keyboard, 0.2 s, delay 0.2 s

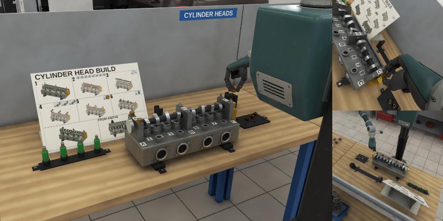R 277 427 1161, -1 100 1, -87 -2 50, 8, tips 15 34 124, 24 59 126, 6 53 125, -10 43 56, -22 42 51. Base. Camera 640, 1 42 91, 100 -3 0

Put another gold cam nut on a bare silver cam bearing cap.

> a1 f5 s2 x8
